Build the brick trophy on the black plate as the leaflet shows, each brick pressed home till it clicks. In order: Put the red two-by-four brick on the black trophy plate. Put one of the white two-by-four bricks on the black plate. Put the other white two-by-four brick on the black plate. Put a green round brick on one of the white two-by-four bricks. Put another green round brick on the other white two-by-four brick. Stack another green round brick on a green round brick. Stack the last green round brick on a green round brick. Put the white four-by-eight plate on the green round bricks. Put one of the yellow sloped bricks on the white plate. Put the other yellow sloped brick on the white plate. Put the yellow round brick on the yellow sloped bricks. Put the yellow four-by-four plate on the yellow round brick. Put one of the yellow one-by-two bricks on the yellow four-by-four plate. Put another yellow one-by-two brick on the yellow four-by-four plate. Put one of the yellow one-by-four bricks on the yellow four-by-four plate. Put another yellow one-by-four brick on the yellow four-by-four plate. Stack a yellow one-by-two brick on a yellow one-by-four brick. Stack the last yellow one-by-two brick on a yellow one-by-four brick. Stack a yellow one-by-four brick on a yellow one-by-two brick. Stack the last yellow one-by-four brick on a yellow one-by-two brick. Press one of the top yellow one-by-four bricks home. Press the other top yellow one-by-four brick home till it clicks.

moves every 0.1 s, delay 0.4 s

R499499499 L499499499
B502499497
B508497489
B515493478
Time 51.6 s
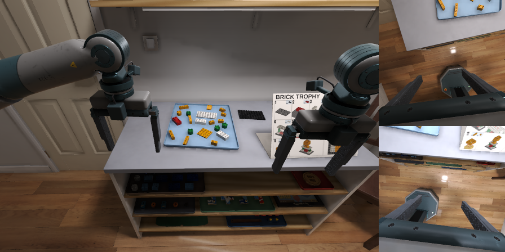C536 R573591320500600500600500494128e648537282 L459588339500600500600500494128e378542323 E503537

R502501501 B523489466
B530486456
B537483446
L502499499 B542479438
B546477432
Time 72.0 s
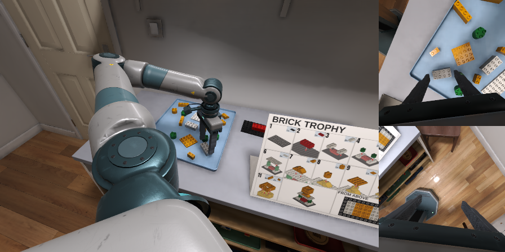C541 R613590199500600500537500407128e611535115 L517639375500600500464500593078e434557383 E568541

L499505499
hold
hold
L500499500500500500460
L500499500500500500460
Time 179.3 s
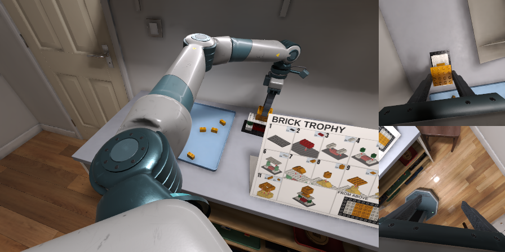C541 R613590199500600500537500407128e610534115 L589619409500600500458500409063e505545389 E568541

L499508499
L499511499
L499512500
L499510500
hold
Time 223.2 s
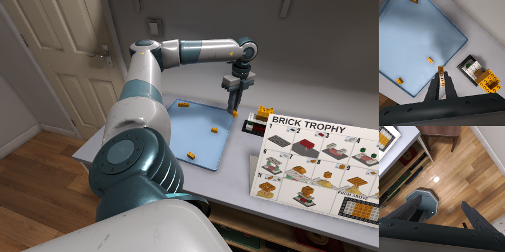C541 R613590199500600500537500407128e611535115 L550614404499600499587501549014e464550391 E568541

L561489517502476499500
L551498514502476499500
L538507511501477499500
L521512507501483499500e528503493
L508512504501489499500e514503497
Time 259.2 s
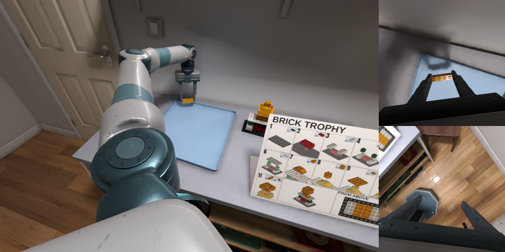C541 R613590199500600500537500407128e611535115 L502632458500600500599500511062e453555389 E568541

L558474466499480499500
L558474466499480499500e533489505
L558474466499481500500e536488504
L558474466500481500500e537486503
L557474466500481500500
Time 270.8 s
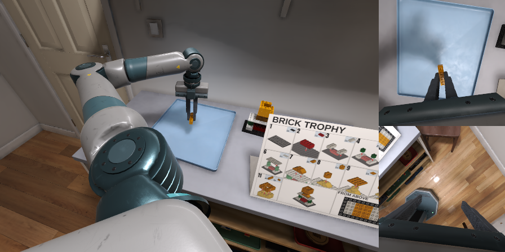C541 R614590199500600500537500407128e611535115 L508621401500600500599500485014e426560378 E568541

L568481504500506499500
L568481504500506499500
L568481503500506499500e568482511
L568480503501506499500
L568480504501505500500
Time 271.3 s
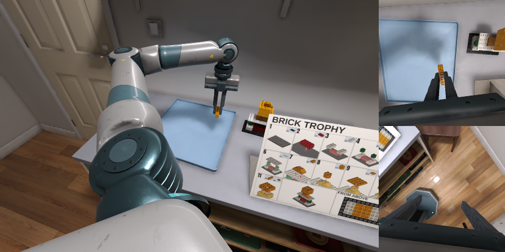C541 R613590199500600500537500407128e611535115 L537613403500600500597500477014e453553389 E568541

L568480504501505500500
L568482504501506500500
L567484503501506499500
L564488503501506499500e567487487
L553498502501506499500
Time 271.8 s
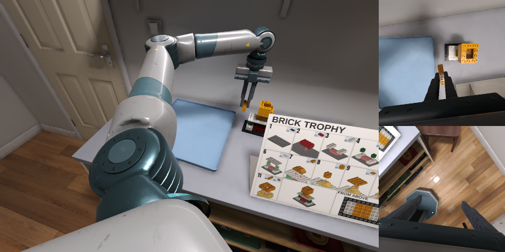C541 R613590199500600500537500407128e611535115 L566605405499600499595501469014e483546392 E568541

L540506502501506499500
L523511501
L510512501501503499500
hold
L499503500
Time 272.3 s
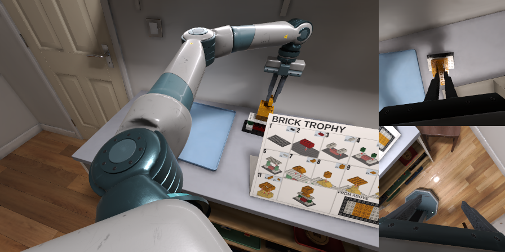C541 R613589199500600500537500407128e610535115 L591602406499600499592501460014e508541388 E568541

hold
hold
hold
L499502499
L499505498
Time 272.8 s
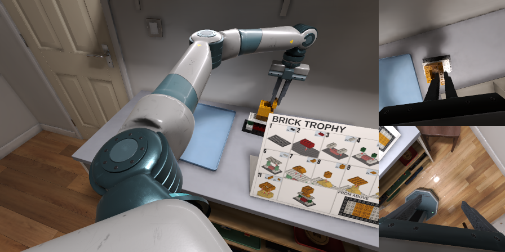C541 R613589199500600500537500407128e610535115 L594605406500600500591500458014e511542387 E568541

L499508499
L498509499
L498509500
L497508499
L498506499
L499504499
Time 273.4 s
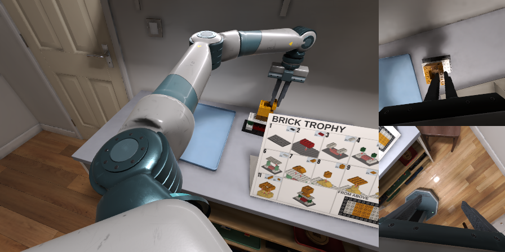C541 R613589199500600500537500407128e610535115 L595607406500600500591500458014e511543387 E568541

L499504499
L500504499
L499505499
L499505499
hold
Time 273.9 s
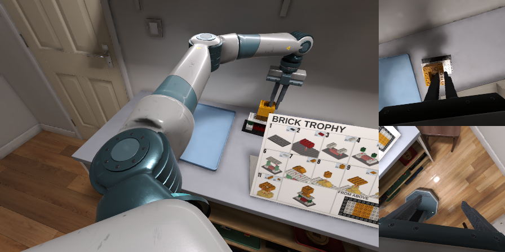C541 R613589199500600500537500407128e611535115 L594611406500600500591500458014e510545387 E568541

hold
L499506500
L499507500
L499508500
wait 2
L499503499
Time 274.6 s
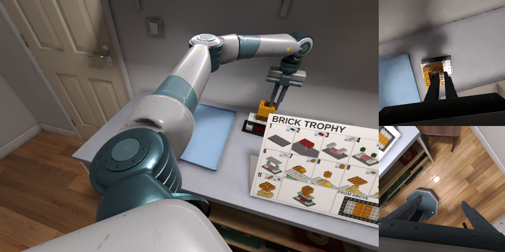C541 R613589199500600500537500407128e611535115 L594612406500600500591500458014e511545388 E568541

L499501499
hold
L499500499499500500510
L499500499499500500509
hold
hold
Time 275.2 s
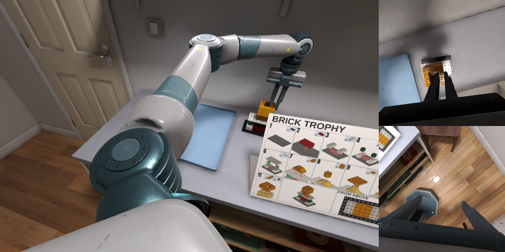C541 R613589199500600500537500407128e611535115 L594612406500600501591500458014e511545388 E568541

L498497499
L498492499
L499486499
L500481499
L499481500
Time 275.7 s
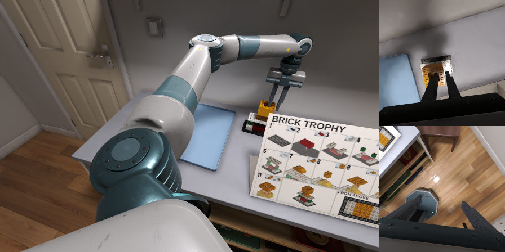C541 R613589199500600500537500407128e610535115 L594612406500600500591500458023e511545387 E568541

L493486503
L488492507
L485498508
L486501508500499500515
L490502504
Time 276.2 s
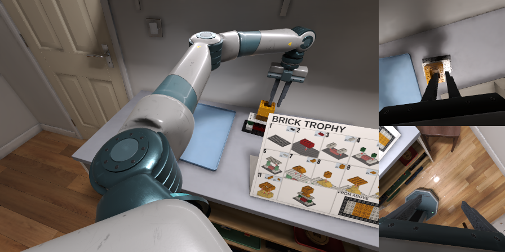C541 R613589199500600500537500407128e610535115 L594606406500600500591500458023e510543387 E568541

hold
hold
L499500499
L499502499
L499506499
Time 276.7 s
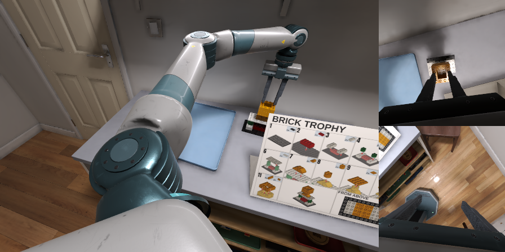C541 R613589199500600500537500407128e611535115 L589606409500600500591500459038e506543388 E568541

L499508499
L500510499
L500509499
L500510500
L500511500
hold
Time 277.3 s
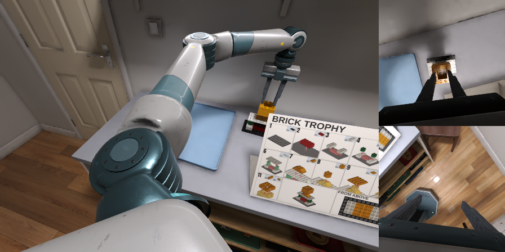C541 R613589199500600500537500407128e611535115 L589608409500600500591500459039e506544389 E568541

hold
L500503500
L499494500
L494484502
L486475505
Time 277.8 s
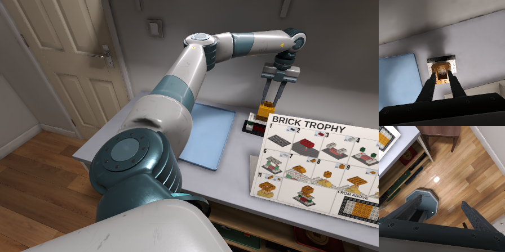C541 R613589199500600500537500407128e611535116 L589608410500600500591500459039e507545389 E568541

L472474510
L459479516501500500540e469494506
L449487522500500500540e461498507
L445491524500500500540e457500506
L444494524500500500522
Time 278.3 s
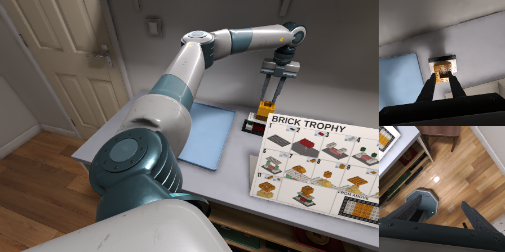C541 R613589199500600500537500407128e610535115 L585602411500600500591500459038e502543389 E568541

L445494523
L451495520
L459496516
L470497512
L480497507
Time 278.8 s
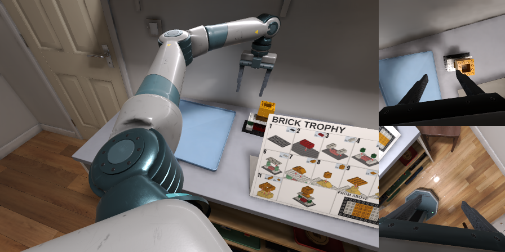C541 R613590199500600500537500407128e611535115 L565599420500600500591500459090e487543392 E568541

L489498504
hold
hold
hold
hold
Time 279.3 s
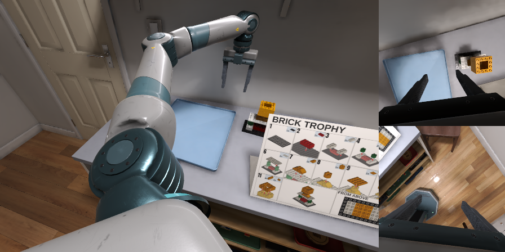C541 R613590199500600500537500407128e611535115 L551598427500600500591500458090e474545392 E568541

hold
hold
hold
hold
hold
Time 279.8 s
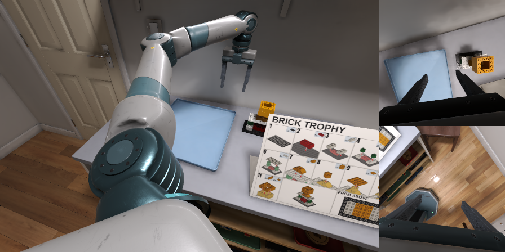C541 R613590199500600500537500407128e611535115 L551598427500600500591500459090e474545392 E568541

hold
hold
hold
hold
hold
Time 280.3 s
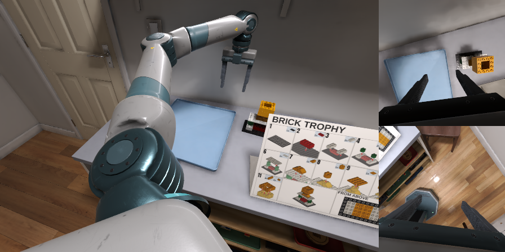C541 R613590199500600500537500407128e611535115 L551598427500600500591500459090e474545392 E568541

done
